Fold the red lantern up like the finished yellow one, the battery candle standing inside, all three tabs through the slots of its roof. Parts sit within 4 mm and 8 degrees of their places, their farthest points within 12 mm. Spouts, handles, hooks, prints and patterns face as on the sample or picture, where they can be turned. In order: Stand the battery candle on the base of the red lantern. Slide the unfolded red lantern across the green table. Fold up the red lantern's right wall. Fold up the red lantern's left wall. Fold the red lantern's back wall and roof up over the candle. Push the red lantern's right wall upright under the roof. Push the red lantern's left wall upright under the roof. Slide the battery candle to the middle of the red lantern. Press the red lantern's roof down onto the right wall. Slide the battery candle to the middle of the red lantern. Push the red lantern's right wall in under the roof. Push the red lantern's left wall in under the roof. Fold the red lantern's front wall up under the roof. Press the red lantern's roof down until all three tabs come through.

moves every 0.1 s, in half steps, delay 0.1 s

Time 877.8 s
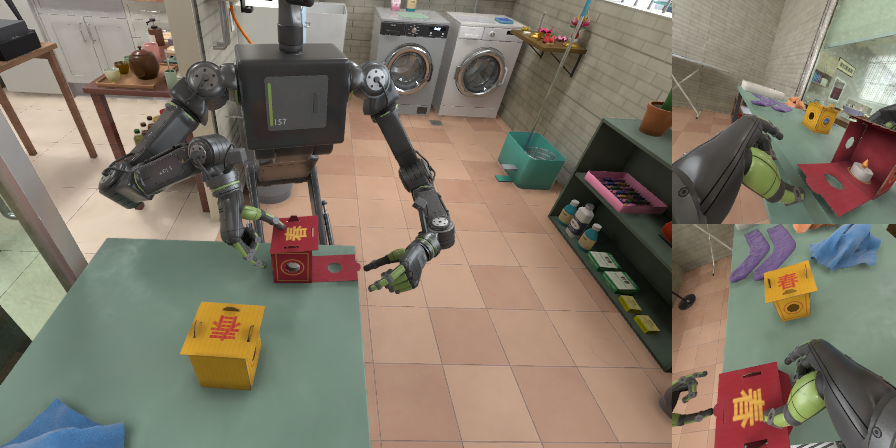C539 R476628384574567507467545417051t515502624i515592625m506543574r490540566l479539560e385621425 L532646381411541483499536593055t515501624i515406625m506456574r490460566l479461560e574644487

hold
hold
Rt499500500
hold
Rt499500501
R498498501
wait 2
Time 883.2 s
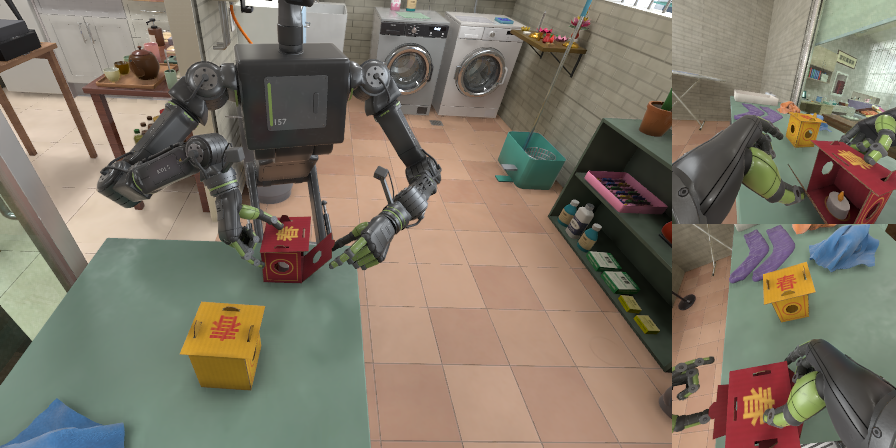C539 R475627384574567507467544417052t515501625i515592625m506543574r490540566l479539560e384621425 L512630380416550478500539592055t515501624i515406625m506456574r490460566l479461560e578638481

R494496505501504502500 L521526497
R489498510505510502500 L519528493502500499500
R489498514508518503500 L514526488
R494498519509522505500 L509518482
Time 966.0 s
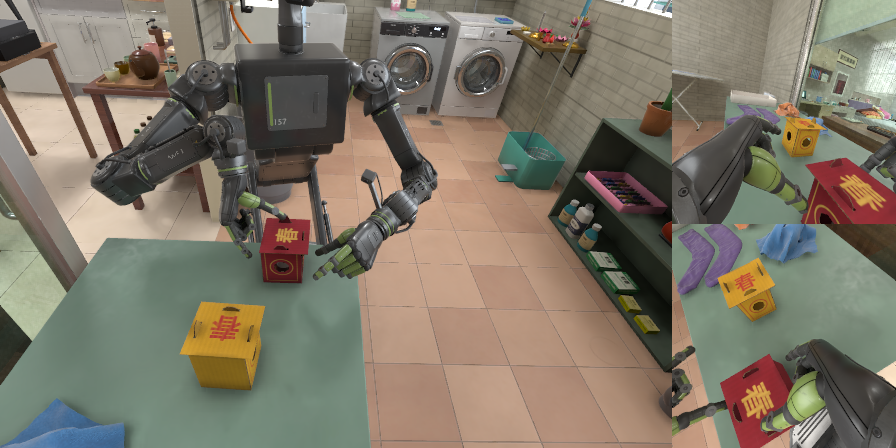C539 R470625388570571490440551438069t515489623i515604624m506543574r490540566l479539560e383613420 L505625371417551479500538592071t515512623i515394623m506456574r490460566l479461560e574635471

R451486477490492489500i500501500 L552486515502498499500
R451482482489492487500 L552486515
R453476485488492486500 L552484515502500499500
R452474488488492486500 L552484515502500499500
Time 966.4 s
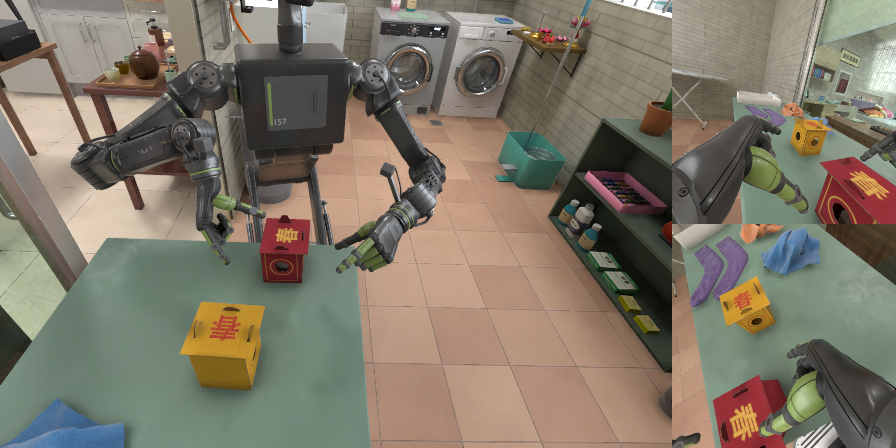C539 R459621382577563490449551431072t515488623i515606623m506543574r490540566l479539560e368607432 L516622374417551478499537593071t515512623i515394623m506456574r490460566l479461560e581633476

R453472490488490486500 L552484515502498499500
R455472491488490486500 L552486515
R462478492490492489500 L542488513502500499500
R471484492494494492500 L531490509
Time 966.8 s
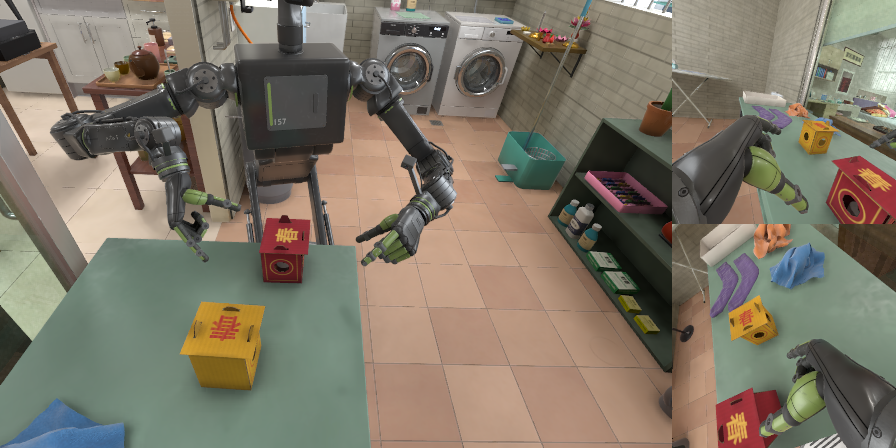C539 R449615380584554490459550423072t515488623i515606624m506543574r490540566l479539560e355594445 L528619377418552478498536593071t515512623i515394623m506456574r490460566l479461560e586630480

R486490494 L518494505
R497496499499500498500
hold
hold
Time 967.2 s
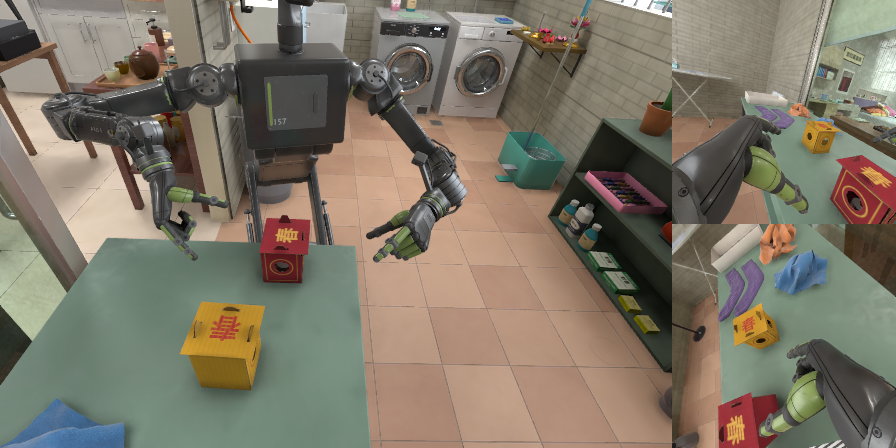C539 R446614378585551490462549422072t515488623i515606624m506543574r490540566l479539560e354590448 L531618378418553479499536593071t515512623i515394623m506456574r490460566l479461560e587629480

hold
hold
hold
R502498504
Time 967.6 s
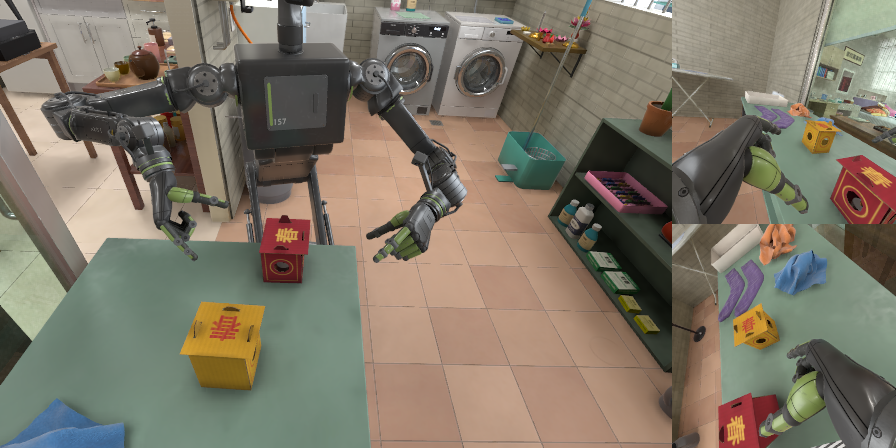C539 R446614378585551490462549422072t515488623i515606624m506543574r490540566l479539560e354591448 L531618378418553479499536593071t515512623i515394623m506456574r490460566l479461560e587629480

hold
hold
hold
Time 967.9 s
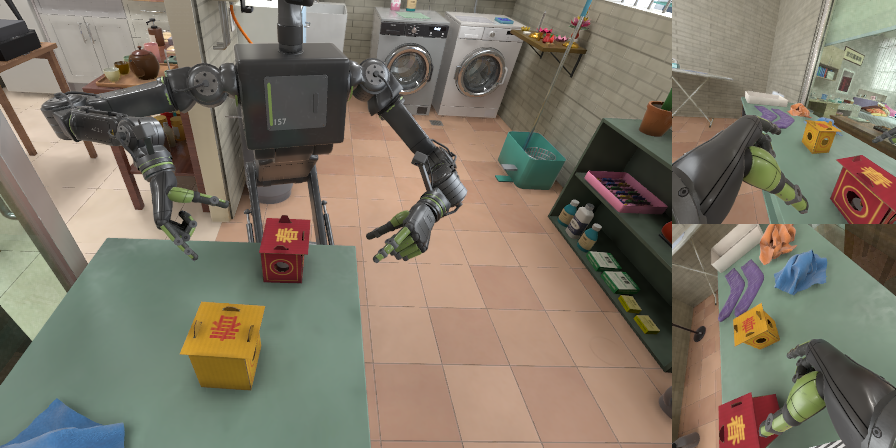C539 R446614379585551490462549422072t515488623i515606624m506543574r490540566l479539560e354591448 L531618378418553479499536593071t515512623i515394623m506456574r490460566l479461560e587629480

hold
hold
hold
hold
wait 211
done
